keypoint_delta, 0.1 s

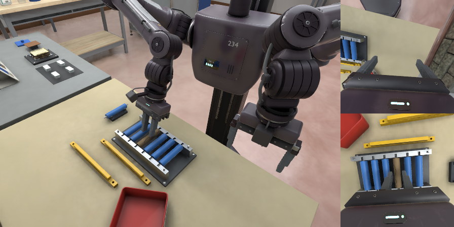R -71 493 468, -20 96 -21, -73 0 68, 26. L 206 385 292, 0 100 0, 81 0 -58, 110. Base. Camera 570, 1 66 75, 100 -1 0

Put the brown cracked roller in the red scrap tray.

R500507500500499500500499500 L500500500 B500500500
